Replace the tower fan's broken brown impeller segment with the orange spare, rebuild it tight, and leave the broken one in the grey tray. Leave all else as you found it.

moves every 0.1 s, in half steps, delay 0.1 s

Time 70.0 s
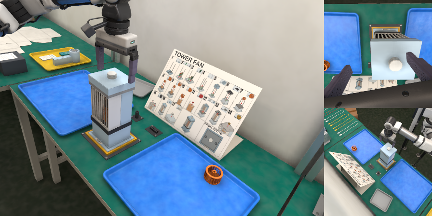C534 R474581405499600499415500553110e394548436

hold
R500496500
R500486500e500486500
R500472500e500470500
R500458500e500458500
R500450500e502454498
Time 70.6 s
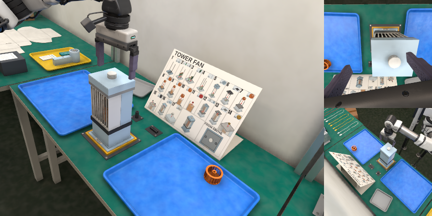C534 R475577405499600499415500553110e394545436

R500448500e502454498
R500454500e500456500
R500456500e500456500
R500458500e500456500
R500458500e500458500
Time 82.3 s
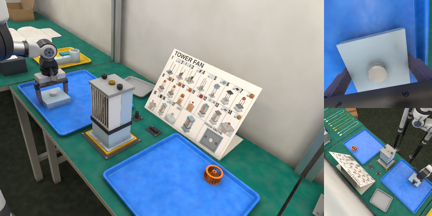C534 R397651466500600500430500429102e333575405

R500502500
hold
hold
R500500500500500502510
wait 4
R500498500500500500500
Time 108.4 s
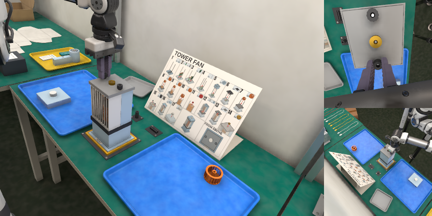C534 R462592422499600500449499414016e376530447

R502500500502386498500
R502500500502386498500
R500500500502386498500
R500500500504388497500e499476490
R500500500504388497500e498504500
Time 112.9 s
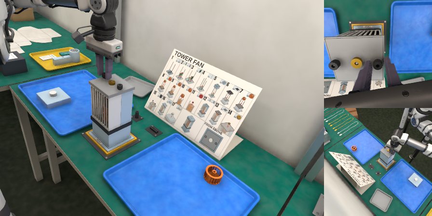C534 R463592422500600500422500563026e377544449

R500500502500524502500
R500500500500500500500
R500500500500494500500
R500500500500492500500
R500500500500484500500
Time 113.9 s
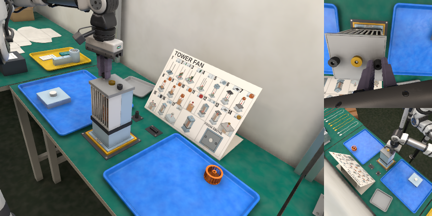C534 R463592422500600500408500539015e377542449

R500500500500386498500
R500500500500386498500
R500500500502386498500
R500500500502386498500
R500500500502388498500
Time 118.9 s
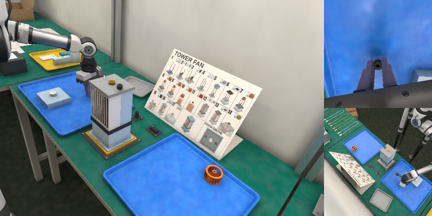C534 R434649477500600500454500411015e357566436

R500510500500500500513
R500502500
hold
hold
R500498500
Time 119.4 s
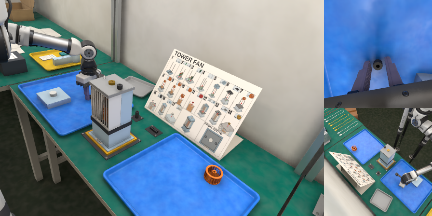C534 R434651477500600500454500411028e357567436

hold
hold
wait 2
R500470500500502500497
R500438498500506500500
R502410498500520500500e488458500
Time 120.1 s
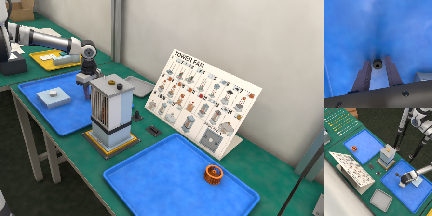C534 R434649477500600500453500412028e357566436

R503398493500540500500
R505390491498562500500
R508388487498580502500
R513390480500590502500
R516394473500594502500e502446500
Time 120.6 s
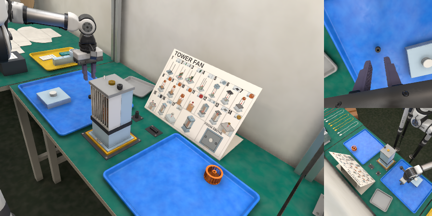C534 R435622475500600500421500439025e354551436

R521398465498594500500
R526402456498594500500
R535412445500596502500
R541424436500596502500
R550438424498594502500
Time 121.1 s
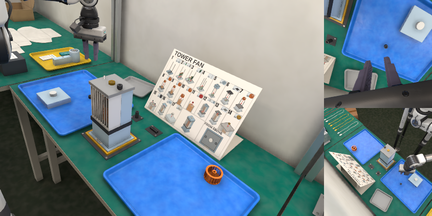C534 R441596465500600501402500520025e355538436

R553452416498594500500
R556470409498594500500
R557484407500594500500
R561494406500594500500
R561500404500592502500
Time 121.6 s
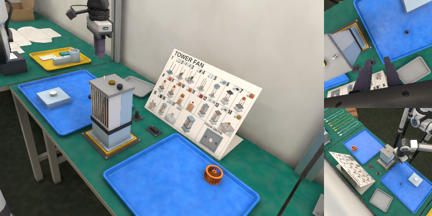C534 R455584443500600501452500588025e365535442

R559502405498584502500
R559502407498574500500
R558500409498558500500
R553500416500542500500
R541500436500526498500
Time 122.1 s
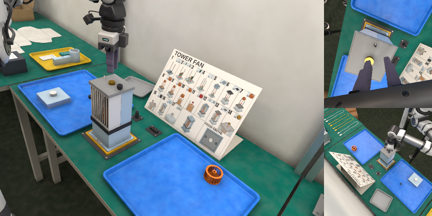C534 R471584418499600500521500598025e388535452

R528500456500514498500
R515500476
R507500489
R503500495498500500500
hold
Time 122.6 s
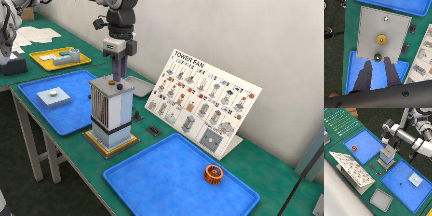C534 R477584407500600501534499594025e400534453

hold
hold
R500520502
R500540502
R500540500
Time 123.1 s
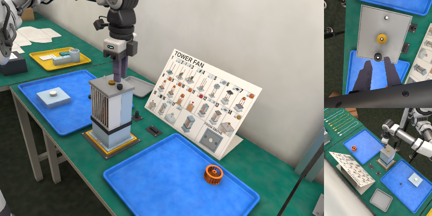C534 R478585407500600500534500594025e401535454

R500528500
R500516500
R500510500
hold
hold
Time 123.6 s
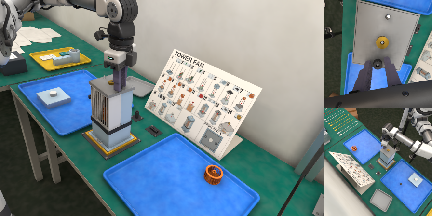C534 R478592407500600500534500594025e401538454

R500498500500500500475
hold
hold
hold
hold
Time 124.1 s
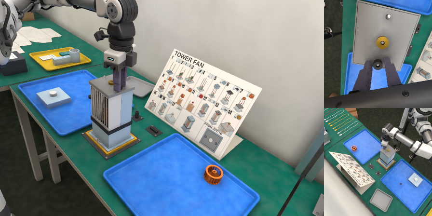C534 R478592407500600500534500594025e401538454

hold
hold
hold
R500500500502456500500
R500500500502410498500
R500500500500388498500
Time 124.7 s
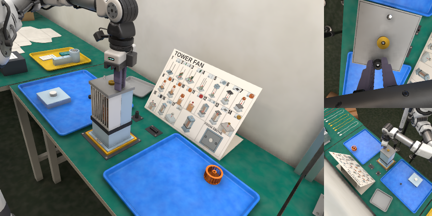C534 R478592407500600500524500597015e401537454

R500500500500388498500
R500500500500388498500
R500500500500388498500
R500500500500388498500
R500500500500388498500
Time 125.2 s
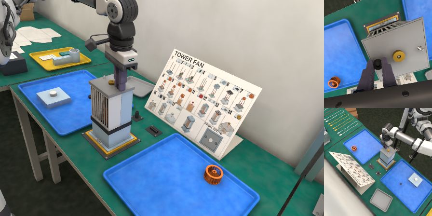C534 R478592407500600500430500572015e400529453

R500500500500388498500
R500502500500386498500
R500502500500386498500
R500500500502388498500e496494501
R500500500502388498500e498504502
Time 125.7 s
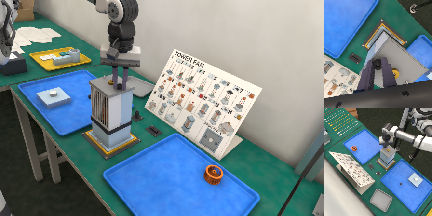C534 R477592407499600500403499478015e399520450

R500500500502388498500e498496500
R500500500502388498500e498504502
R500502500502388498500
R500502500502388498500e497490496
R500500500502388498500e498504500
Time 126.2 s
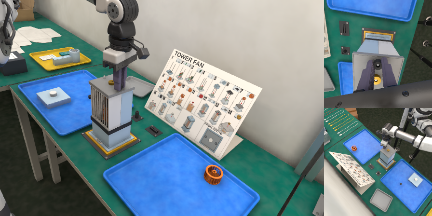C534 R477592407499600500467499406015e400521450

R500502500502388498500
R500502500502386498500e496502503
R500502500502386498500e498506502
R500502500502388498500
R500500500500388498500e500496498
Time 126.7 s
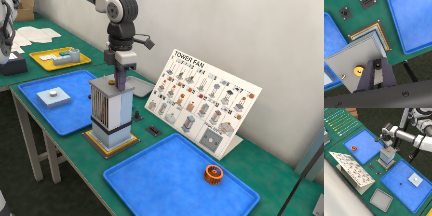C534 R477592407499600500563500423015e399521450

R500500500500388498500e498506502
R500502500500388498500
R500502500500388498500e498508502
R500502500500386498500e498508502
R500502502500394498510
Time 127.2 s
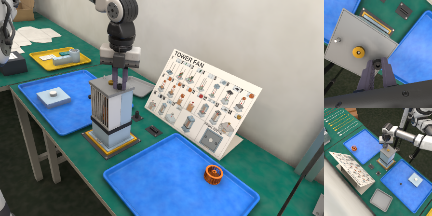C534 R477592407499600500599501512015e399520450

R500502500502432498500
hold
hold
R500500502
R500498500500500500500
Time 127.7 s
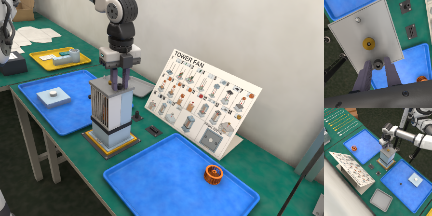C534 R477593407500600500581500559025e399518449

hold
hold
hold
R500500502500546500500
R500500500500592500500e498540512
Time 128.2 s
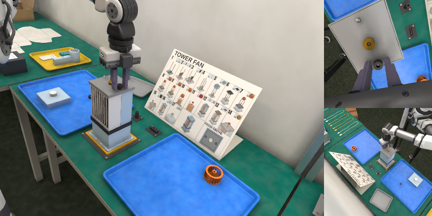C534 R477592407500600500582500557025e399518449

R500500500500614502500
R500500500500616502500
R500500500500616502500
R500500500500614500500
R500500500500614500500
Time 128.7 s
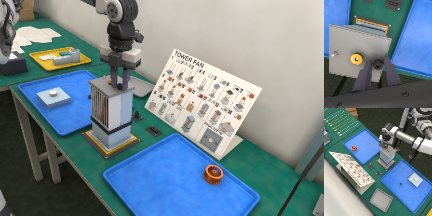C534 R477592407500600500591500460025e399527452

R500500500500616500500e503538508
R500500500502616502500
R500502500502614502500
R500502500500614502500
R500500500500616500500e503534504
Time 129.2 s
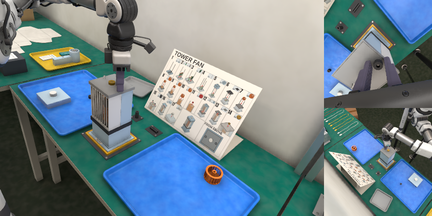C534 R477592407500600501512501401025e400535454

R500500500500616500500
R500500500500616502500
R500500500500614502500
R502500500500614502500
R500500500500616502500e505528503
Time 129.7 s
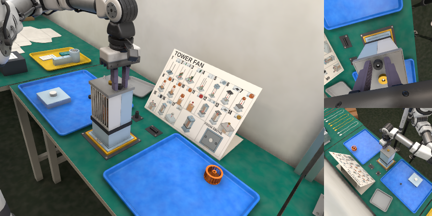C534 R478592407500600500420500440025e401542455

R500500500500616500500e504518499
R500500500500614500500e496486499
R500500500502614502500
R500500500502616502500
R500502500500616500500
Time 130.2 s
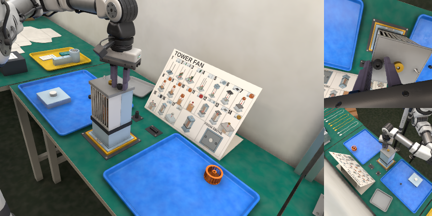C534 R477592407500600500408500539025e402544455

R500500502500616500500e498498498
R500500500500614502500e500480498
R500498500502614502500
R500498500500608500475
R500500500500568500500
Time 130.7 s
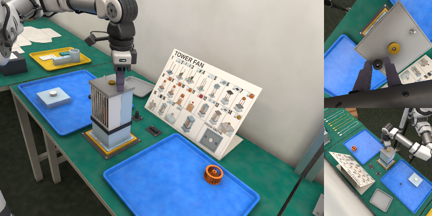C534 R478592407500600500486500599025e402544455

hold
R500500500500500500500
R500500500500494500500
R500500500500492500500
R500500500500484500500
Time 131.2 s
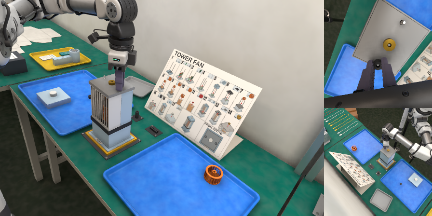C534 R478592407500600500504500600015e402546455

R500500500500448500500
R500500500500410500500
R500500500500390500500
R500500500500388498500
R500500500500388498500
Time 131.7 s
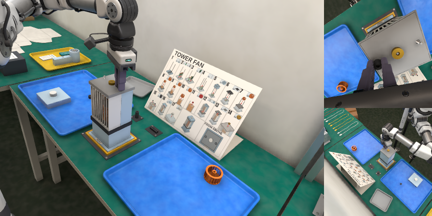C534 R478592407500600500442500581015e401542455

R500500500500386498500
R500500500500386498500
R500500500500386498500e495478497
R500500500500386498500
R500500500499386496500
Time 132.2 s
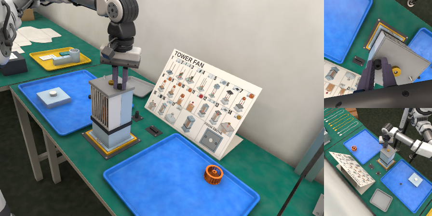C534 R477592407499600500400499492015e401535454

R500500500499386496500
R500500500500386498500
R500500500500386498500
R500500500502386498500
R500500500502388498500
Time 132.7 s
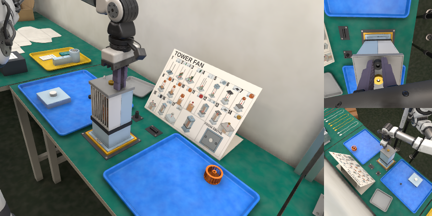C534 R477592407499600500455499411015e400527452

R500500500502388498500
R500500500502386498500e499476492
R500500500502386498500e498506502
R500500500502386498500
R500500500502386498500e500502500
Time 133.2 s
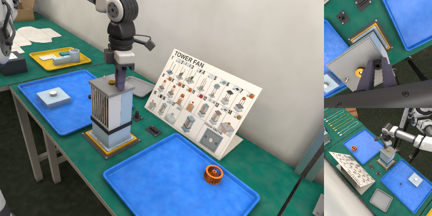C534 R477592407499600499553500415015e399521450

R500500500502386498500e500506502
R500500500502386498500
R500500500502386498500e500506502
R500500500500386498500
R500500502500386498500e499486494
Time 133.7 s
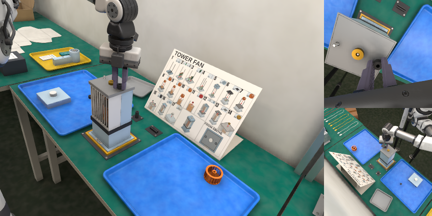C534 R477592407500600500600500502015e399521450

R500500500500394498510
R500500500500432498500
hold
R500500500502496500500
hold
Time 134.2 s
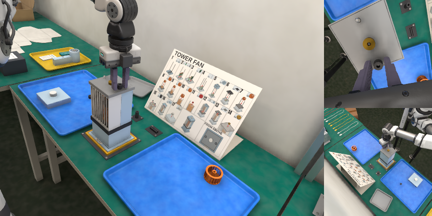C534 R477592407500600500581500559025e399517449

R500500500500500500500
hold
hold
hold
R502500500500542500500
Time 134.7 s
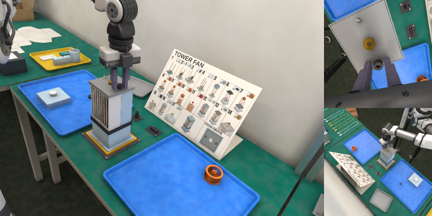C534 R477592407500600500581500559025e399516449

R500500500500586500500
R500500500500606500500e500538512
R500500502502606502500
R500500500502606502500
R500500500500608500500e499538510
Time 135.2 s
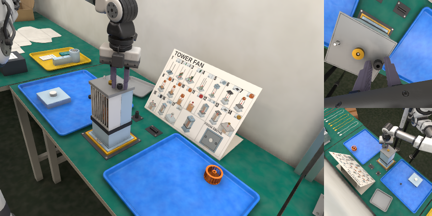C534 R478592407500600501599500486025e399523451

R500500500500608500500
R500500500500606502500
R500500500500606502500
R500500500500608502500e505534507
R500500500500608500500
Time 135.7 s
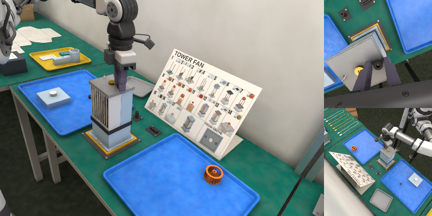C534 R477592407500600500544500410025e400531453

R500500500500606500500
R500500500502606500500
R500500500502606502500
R500500500500606502500e508528503
R500500500500608502500
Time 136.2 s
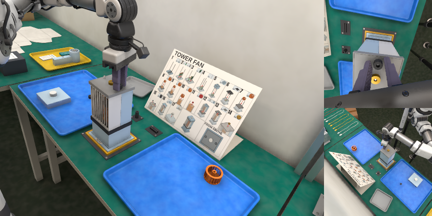C534 R477592407500600501451500413025e401538454

R500502500500608500500
R500500500500606500500
R500500500500606502500
R500500500502606502500
R500500500500608502500e498490500
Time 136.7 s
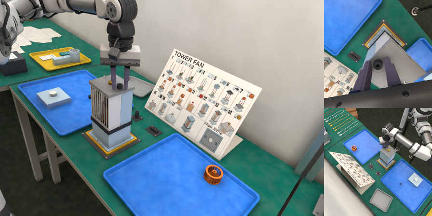C534 R477592407500600500400500491025e402545455

R500500500500608502500
R500500500500606502500
R502500500500606500500
R500500502500606500500e498492498
R500500500502600500475e492474499
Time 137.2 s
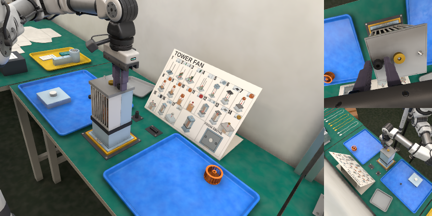C534 R478592407500600500436500577025e402546455

R500500500502562500500
hold
R500500500500500500500
R498500500500494500500
R500500500500492500500
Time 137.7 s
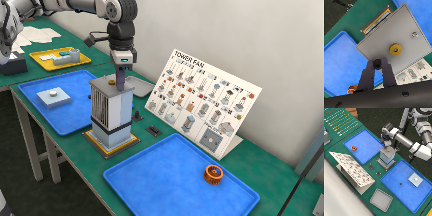C534 R478592407500600500467500594016e401543455

R500500500500484500500
R500500500500448500500
R500500500500410500500
R500500500498390500500
R500500500498386498500
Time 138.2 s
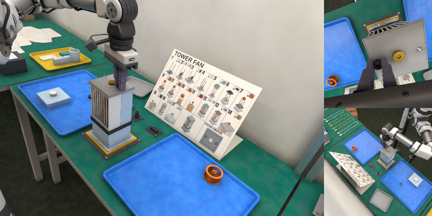C534 R478592407500600501428499569016e401541455

R500500500500386498500
R500500500500386498500
R500500500500386498500
R500500500499386496500
R500500500499386496500
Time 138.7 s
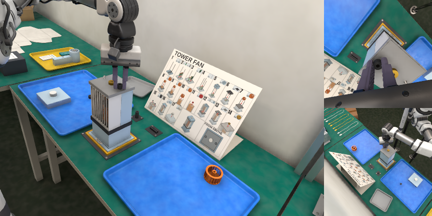C534 R477592407499600500403499474016e400533453

R502500500500386498500
R502500500500386498500
R502500500502386498500
R502500500502386498500
R502500500501386496500
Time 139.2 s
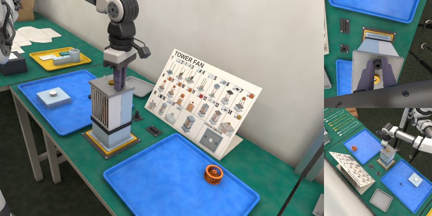C534 R477592407499600500473499404016e400524451

R502500500501386496500e496498499
R502500500502386498500e499510504
R502500502502386498500e500498500
R502500502502386498500e498504502
R500500502502386498500
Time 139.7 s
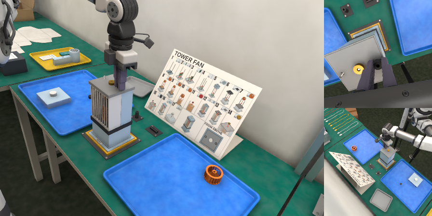C534 R477592407499600500569500427016e399521450

R500500502502386498500e499486494
R500500502502384498500e498502500
R500500502502384498500
R500500502502386498500e499478492
R500500502502394498510
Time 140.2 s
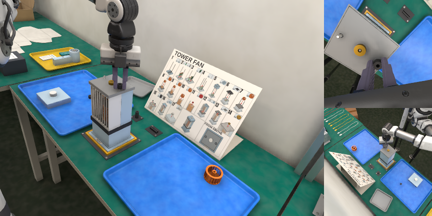C534 R478592407499600500597501522016e399520450

R500500502502432498500
R500500502502472498500
hold
R500500500500500500500
hold
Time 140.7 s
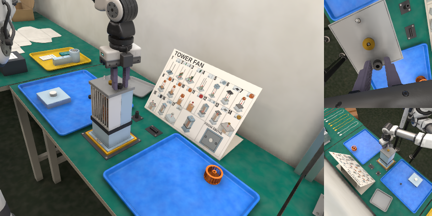C534 R478592407500600500580500560026e399515448

hold
R498500500500548500500
R498500498500594500500
R500500500500614502500
R502500500502614502500e504542516
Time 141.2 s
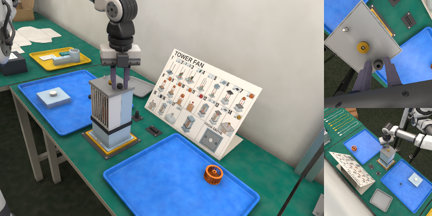C534 R477592407500600500598500521026e399518449

R502500500500614500500
R500502500500616500500
R500500502500616500500
R500500500502614502500
R500500500502614502500
